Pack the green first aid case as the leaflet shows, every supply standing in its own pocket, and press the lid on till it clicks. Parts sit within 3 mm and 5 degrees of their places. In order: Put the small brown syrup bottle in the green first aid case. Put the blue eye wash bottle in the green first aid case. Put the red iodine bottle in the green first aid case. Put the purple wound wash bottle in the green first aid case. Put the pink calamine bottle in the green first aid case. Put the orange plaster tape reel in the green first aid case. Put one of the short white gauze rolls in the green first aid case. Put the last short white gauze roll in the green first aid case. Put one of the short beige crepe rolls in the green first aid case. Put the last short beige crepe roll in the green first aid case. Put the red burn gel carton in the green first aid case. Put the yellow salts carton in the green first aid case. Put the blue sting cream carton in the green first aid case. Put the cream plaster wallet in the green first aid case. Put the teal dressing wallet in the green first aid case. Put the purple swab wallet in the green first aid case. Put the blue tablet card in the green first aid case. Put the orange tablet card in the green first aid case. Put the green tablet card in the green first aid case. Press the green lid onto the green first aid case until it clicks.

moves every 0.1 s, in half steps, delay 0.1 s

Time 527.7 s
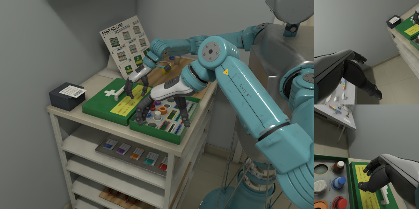C534 R483644481500600500407500464034t515523624i521571625m504571625e558607541 L506599376500600500599500487096t515512623i521394624m504394625e568581316

hold
hold
hold
hold
hold
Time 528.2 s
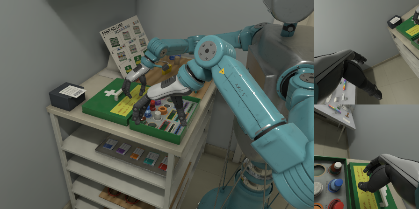C534 R483643481500600500407500464034t515523624i521571625m504571625e555607541 L506599376500600500599500487096t515512623i521394624m504394625e566581317

hold
R504494519t500497500i500503500m500503500
R505488544500502500500
R511490571500506500500t500497500
R515496591500508500500
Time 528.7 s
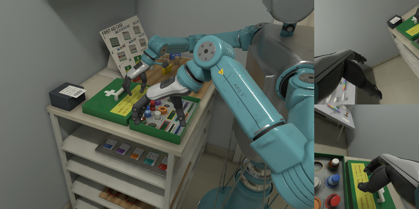C534 R483642487500600500406500465039t515520624i521574625m504574625e557606544 L505599376500600500599500487096t515512623i521394624m504394625e565581317

R515500605500512500500
R515502612500514500500
R517504614500514500500
R519504615500516500500e556484550
R519506615500518500500e554482545
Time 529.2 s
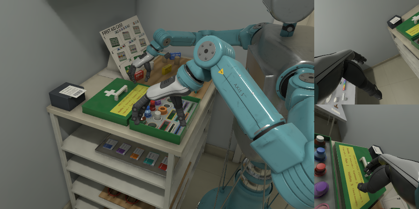C534 R488642515500600500403500476040t515519624i521574625m504574625e570605559 L505599376500600500599500487096t515512623i521394624m504394625e565581317

R516506615500518500500e552484538
R516506615500518500500e548486533
R516506615501518498500e545484529
R517506614501518498500
R517506614500518500500
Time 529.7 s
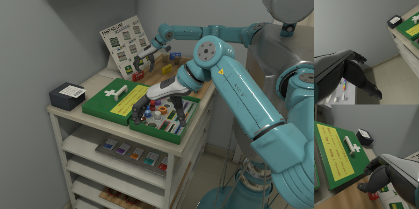C534 R492644549500600500400500494040t515519624i521574625m504574625e586600570 L505599376500600500599500487096t515512623i521394624m504394625e565581317

R519506615500518500500
R518506616500518500500
R516506615500516500500
R517506614500514500500
R516508611502514501500
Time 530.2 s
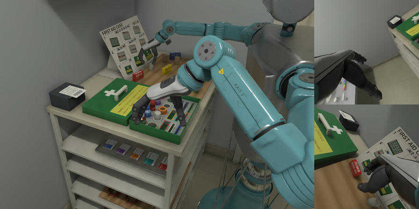C534 R496645576500600499400500507040t515519624i521574625m504574625e592598573 L505599376500600500599500487096t515512623i521394624m504394625e565581317

R516510604502512501500
R514512588502508501500
R510512569500506500500
R505514544501504498500
R502514523
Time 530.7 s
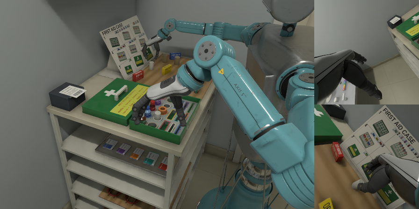C534 R500648599500600499401500516040t515519624i521574625m504574625e592598573 L505599376500600500599500487096t515512623i521394624m504394625e565581317

hold
R501502503
hold
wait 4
R501500498
hold
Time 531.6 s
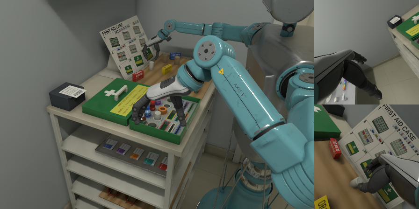C534 R500650601500600500401500516040t515519624i521574625m504574625e590599572 L505599376500600500599500487096t515512623i521394624m504394625e565581317

hold
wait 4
R503514499
R504528501499502502500
R503536499
R500534500
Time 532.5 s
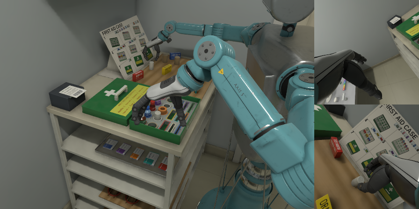C534 R501652601500600500401500517040t515519624i521574625m504574625e591600572 L505599376500600500599500487096t515512623i521394624m504394625e565581317

R500526500
R500514500
R500506500
hold
R500502500
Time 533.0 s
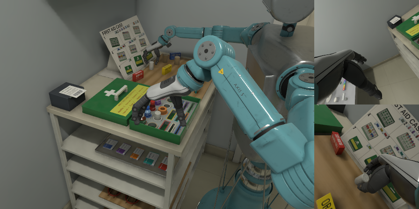C534 R501658601500600500401500517040t515519624i521574625m504574625e591602572 L505599376500600500599500487096t515512623i521394624m504394625e565581317

hold
hold
Rt500505501i501497501m500497501
Rt500506501i502497501m499496500
Rt500507501i502497501m500495500
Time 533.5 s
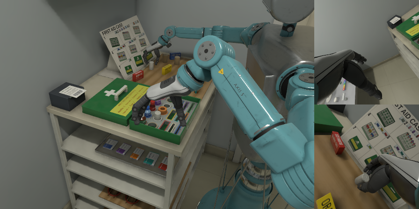C534 R501658601500600500401500517037t515521625i521573626m504573626e591602572 L505599376500600500599500487096t515512623i521394624m504394625e565581317

Rt501508500i501496500m500494499
Rt501509499i500495499m500495499
Rt501510499i499495499m500495499
Rt501510498i499495499m500495499
Rt500511498i500497500
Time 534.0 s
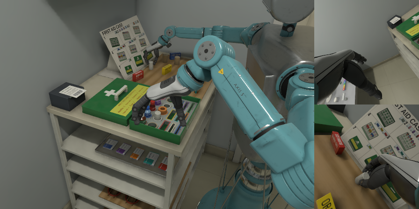C534 R501658601500600500401500517022t516531625i522568626m503567625e591602572 L505599376500600500599500487096t515512623i521394624m504394625e565581317

Rt499511497
Rt498511497
Rt498511497
Rt499511497
hold
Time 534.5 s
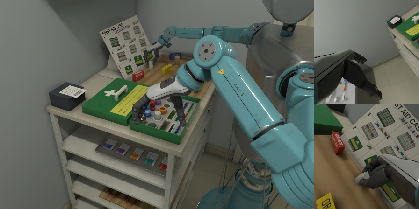C534 R501658601499600500401500517021t515532625i523568626m503568626e591602572 L505599376500600500599500487096t515512623i521394624m504394625e565581317

R501490498e504488505
R502470497
R503448488
R505436470500498500500
R510438444500496500500
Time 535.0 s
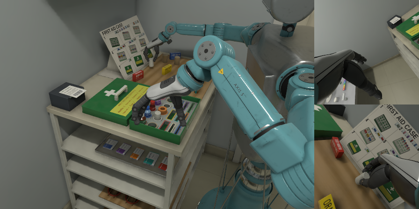C534 R501651599499600500401499517021t515533625i523568626m503568626e592599573 L505599376500600500599500487096t515512623i521394624m504394625e565582317

R515448422500492500500
R517462404500488500500
R520476396498486499500
R520488392498484499500
R521496390498482499500
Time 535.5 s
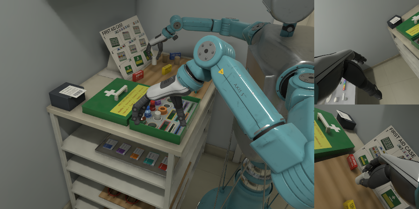C534 R505640576499600500400499508021t515533625i523568626m503568626e601593577 L505599376500600500599500487096t515512623i521394624m504394625e565582317

R520500389498482499500
R519500390498482499500
R519500390498480499500
R520500392498480499500e488506497
R520500392498480499500e480508494
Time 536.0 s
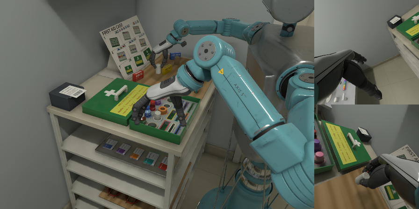C534 R511640544499600500401499489021t515533625i523568626m503568626e602594577 L505599376500600500599500487096t515512623i521394624m504394625e565581317

R520500392500480500500e472514491
R520500389500482500500e464520489
R519500390498482499500
R520502392498482499500
R520504392500484500500
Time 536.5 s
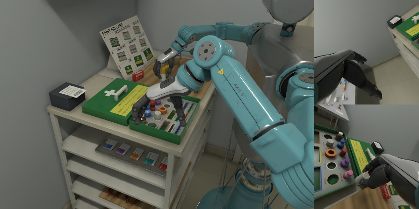C534 R517640515500600500404500473021t515533625i523568626m503568626e592599573 L505599376500600500599500487096t515512623i521394624m504394625e565582317

R519514398500488500500
R517528408498490499500
R512540429498492499500
R508548455
R504546479
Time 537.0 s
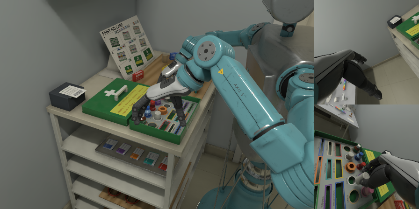C534 R521648494500600500406500465021t515533625i523568626m503568626e582610565 L505599376500600500599500487096t515512623i521394624m504394625e565582317

R503534492
R501518498
R500508500
hold
hold
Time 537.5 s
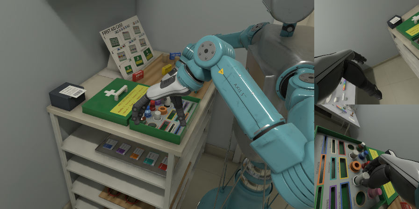C534 R521652493500600499406500465021t515533625i523568626m503568626e583612564 L505599376500600500599500487096t515512623i521394624m504394625e565582317

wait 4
R499502502498500506500
R499504502497500508500
R500510500497500505500
R500516500
R500522500
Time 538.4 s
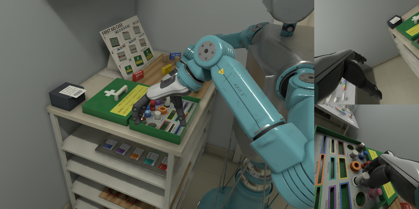C534 R521653493496600498406496465021t515533625i523568626m503568626e584613565 L505599376500600500599500487096t515512623i521394624m504394625e565582317

R500522500
R500518500
R500512500
R498506499
hold
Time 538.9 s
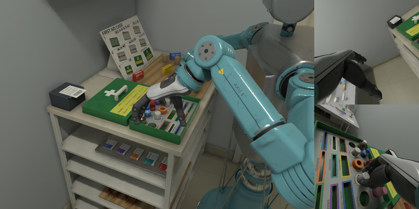C534 R521658493496600498406496465021t515533625i523568626m503568626e586615564 L505599376500600500599500487096t515512623i521394624m504394625e565582317

R500500500
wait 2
R500502500t500505499i500498500m500497499
Rt500501500i500499500m500499500
Rt500499500i500501500m500501500
Rt500499500i500502500m500502500
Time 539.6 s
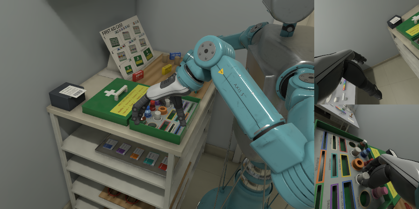C534 R521659493496600498406496465022t515532625i523568626m503569626e586615564 L505599376500600500599500487096t515512623i521394624m504394625e565582317

R500498500t500498500i500503500m500503500
R500494500t500497500i500503500m500503500
R502478501t500489499i499507499m500507499
R501462506t500486499i499510499m501510499e496476509
R501458527500504500500i499507499m501507499
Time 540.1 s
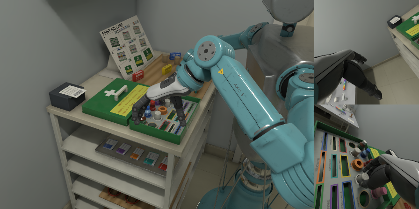C534 R521657493496600497406496465030t515528625i523572626m503573626e586614565 L505599376500600500599500487096t515512623i521394624m504394625e565582317

R502462552500508500500i499502500m501502500
R504472579500512500500
R502482599500516500500m500498500
R502492611501520498500
R501498615501524498500
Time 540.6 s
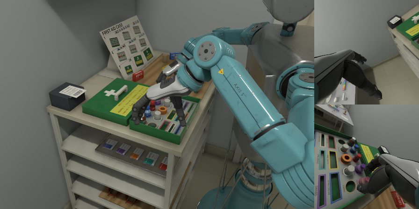C534 R521648509496600498404495473048t515516624i521578626m504579625e595604572 L505599376500600500599500487096t515512623i521394624m504394625e565581317

R500498617501526498500
R500500617501528498500
R500498617501528498500
R501500615501530498500
R501500615500532500500
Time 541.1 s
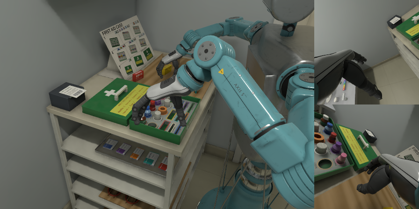C534 R521648540497600499400497496047t515516624i521578626m504578625e610592578 L505599376500600500599500487096t515512623i521394624m504394625e565581317

R501500615500532500500
R503498616501532498500
R503498616501532498500
R500498617501532498500
R500500617501530498500
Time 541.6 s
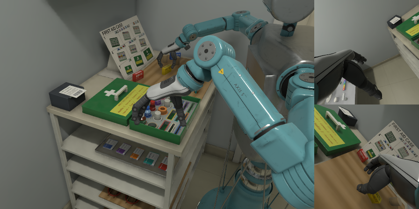C534 R522647571498600500403498525047t515516624i521578626m504578625e617585579 L505599376500600500599500487096t515512623i521394624m504394625e565581317

R501500615501530498500
R501500615501528498500
R501500615501526498500
R501500615502526501500
R501500613502524501500
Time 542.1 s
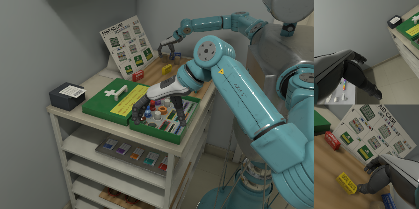C534 R522647601500600500413500549047t515516624i521578626m504578625e614587579 L505599376500600500599500487096t515512623i521394624m504394625e565581317

R501502605501520498500e461524494
R502504589501514498500e456520495
R499506571503510499500e462516492
R499510545
R499510523
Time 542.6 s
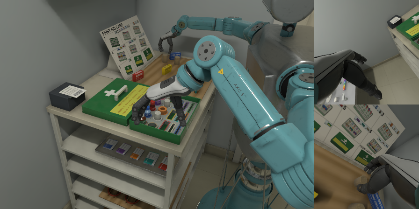C534 R523648627500600499422500563047t515516624i521578626m504578625e605592577 L505599376500600500599500487096t515512623i521394624m504394625e565581317

R501506510
R499502504
hold
hold
hold
hold
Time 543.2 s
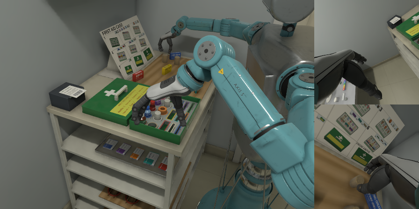C534 R523650630500600500423500563047t515516624i521578626m504578625e602594577 L505599376500600500599500487096t515512623i521394624m504394625e565581317

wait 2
R500514500500502500500
R500526500
R500534500
R499532502
R498524499
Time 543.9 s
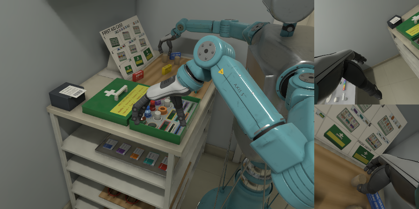C534 R523654630500600500423500564047t515516624i521578626m504578625e602595576 L505599376500600500599500487096t515512623i521394624m504394625e565581317

R500516500
hold
R500502500
hold
hold
Rt501508500i500497501m500497501
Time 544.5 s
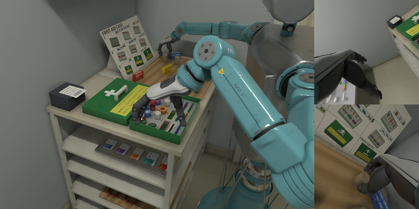C534 R522658630500600500423500564047t515516624i521578626m504578625e601597576 L505599376500600500599500487096t515512623i521394624m504394625e565581317

Rt500508501i502497501m499496501
Rt500508500i502496500m499496500
Rt500508500i501494500m500495500
Rt501509500i500494500m500495500
Rt501508500m500495500
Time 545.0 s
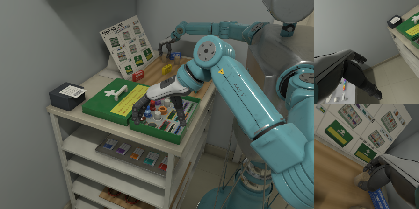C534 R522658630500600500423500564032t515526625i523572626m503573626e601597576 L505599376500600500599500487096t515512623i521394624m504394625e565581317

Rt501509499i499494499m500494499
Rt500511498i499493498m500494498
Rt499511498i499493499
Rt498512498
Ri500495499
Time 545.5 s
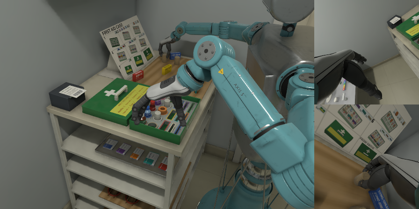C534 R522658630500600500423500564028t515527626i523569626m503570626e601597576 L505599376500600500599500487096t515512623i521394624m504394625e565581317

Rt500512498
hold
R500488500
R499468497
R498446484
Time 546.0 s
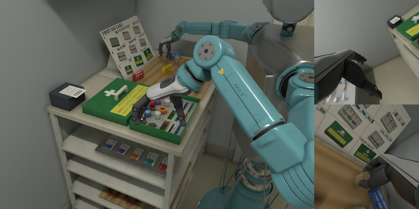C534 R522656630500600500423500564028t514528626i523569626m503571626e601597576 L505599376500600500599500487096t515512623i521394624m504394625e565581317

R496434466497498501500
R493434441498494499500
R491446415500490500500
R490462398500488500500
R490476391498484499500
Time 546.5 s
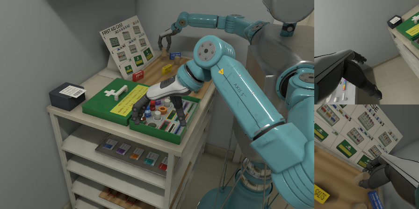C534 R521641616500600501420499560028t514528626i523569626m503571626e608590578 L505599376500600500599500487096t515512623i521394624m504394625e565581317

R488488387498482499500
R487498384498482499500
R486500386498480499500
R486500386498478499500
R486500386499478502500
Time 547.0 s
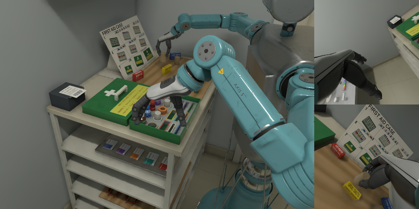C534 R518638586500600500411500546028t514528626i523569626m503571626e612587579 L505599376500600500599500487096t515512623i521394624m504394625e565581317

R487502384499478502500
R487502384498476499500e473514497
R486500386498474499500
R486498386500474500500
R488500387500476500500
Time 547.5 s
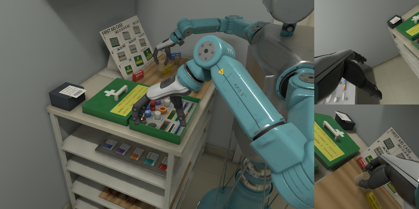C534 R514638552500600501403500524028t514528626i523569626m503571626e604592577 L505599376500600500599500487096t515512623i521394624m504394625e565581317

R488500387498476499500
R488502387498474499500
R488502387500474500500
R486500386500476500500
R486498386500476500500e429526463
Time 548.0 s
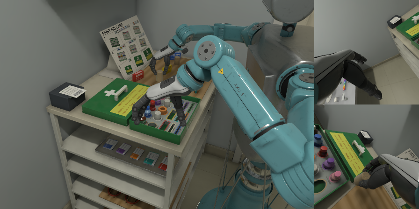C534 R511639525500600500400500504028t514528626i523569626m503571626e592599573 L505599376500600500599500487096t515512623i521394624m504394625e565581317

R489500385500476500500e427522458
R488500387500478500500e427522450
R488500387500478500500e427524443
R486500386497480501500e429520437
R486502386499480502500
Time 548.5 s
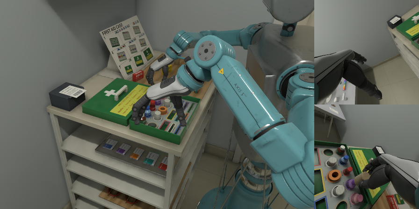C534 R508639495500600501401500483028t514528626i523569626m503571626e573606561 L505599376500600500599500487096t515512623i521394624m504394625e565581317

R488504387500482500500
R488508387500484500500
R488516390499484502500
R488526397499486502500
R491538418500490500500e474516438
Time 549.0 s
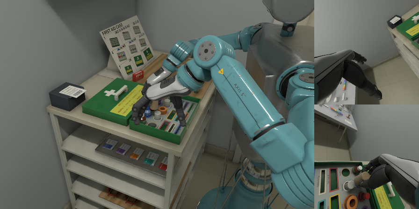C534 R504641466500600501405500468028t514528626i523569626m503571626e557611541 L505599376500600500599500487096t515512623i521394624m504394625e565581317

R494548443e487518458
R498544470
R500534488
R499520497
hold
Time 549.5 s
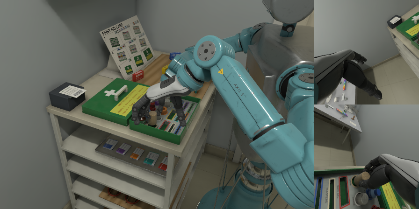C534 R503651455500600501406500465028t514528626i523569626m503571626e553615530 L505599376500600500599500487096t515512623i521394624m504394625e565582317

hold
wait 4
R500502500
R498504499499500502500
R498510499
R500516500
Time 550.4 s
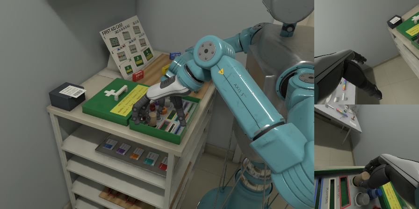C534 R503652455499600500406499465028t514528626i523569626m503571626e554616530 L505599376500600500599500487096t515512623i521394624m504394625e565582317

R500522500
R500522500
R500518500
R500512500
R500506500
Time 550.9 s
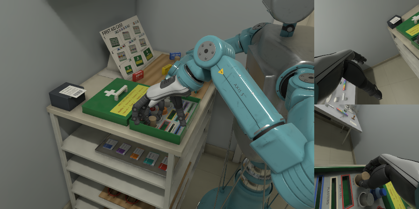C534 R503657455499600500406499465028t514528626i523569626m503571626e555618530 L505599376500600500599500487096t515512623i521394624m504394625e565582317

hold
hold
R500502500t500509498i500496499m500496499
Rt500503500i500499500m500499500
Rt500499500i500501500m500501500
Rt500499500i500501500m500501500
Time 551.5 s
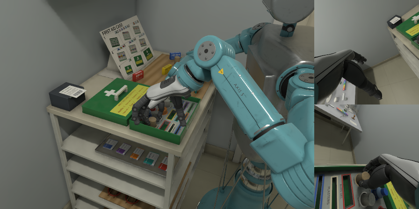C534 R503658455499600500406499465029t514527626i523570626m503572626e555619530 L505599376500600500599500487096t515512623i521394624m504394625e565582317

R500498500t500498500i500502500m500502500
R500494500t500498500i500503500m500503500
R502478501t500494499i500505500m500505500
R503464507t501491498i499507499m501507499
R507462526t501493498i498503499m501504499
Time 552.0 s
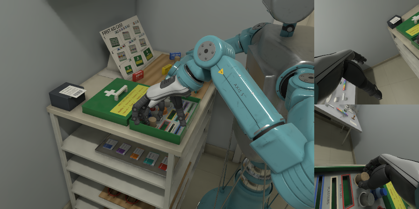C534 R503656455499600500406499465036t514524626i523573626m503575626e555618530 L505599376500600500599500487096t515512623i521394624m504394625e565582317

R511466550499502497500t501497499i498500499m501501499
R518474579i499498500m501497500e529480569
R522482598500504500500t500501500m500496500e545478584
R526490607500504500500e558480590
R528494611500504500500m500498500
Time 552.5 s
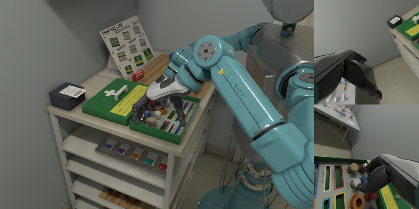C534 R507648473499600500406499467043t515518624i521575625m504576625e564612549 L505599376500600500599500487096t515512623i521394624m504394625e565581317

R527498613501504498500
R527500613501506498500
R527500613501506498500
R527500613500506500500
R525500612500506500500
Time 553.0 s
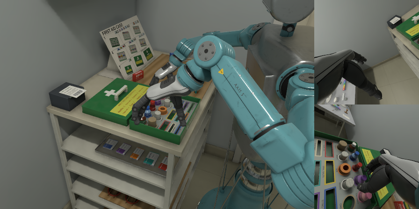C534 R514647500499600500404499471042t515518624i521575625m504575625e581607565 L505599376500600500599500487096t515512623i521394624m504394625e565581317

R527500613500506500500
R527500613499506497500
R527500613501506498500
R524500613500506500500
R527500613500506500500
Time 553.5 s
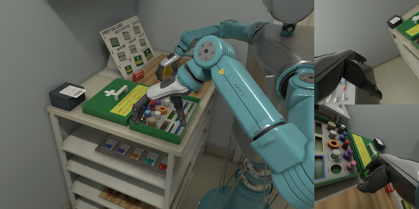C534 R521647530500600500403500476042t515518624i521575625m504575625e604595577 L505599376500600500599500487096t515512623i521394624m504394625e565581317

R527500613500508500500
R527500613500508500500
R527500613500506500500
R527500613501506498500
R527500613501506498500
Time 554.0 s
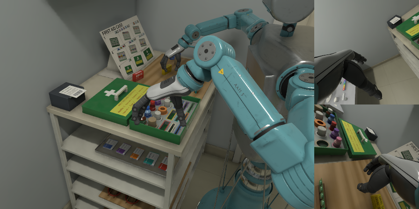C534 R528647563499600500402499482042t515518624i521575625m504575625e622580579 L505599376500600500599500487096t515512623i521394624m504394625e565581317

R527500613500506500500
R527500613500506500500
R527500613
R527500613501504498500
R526502610501504498500
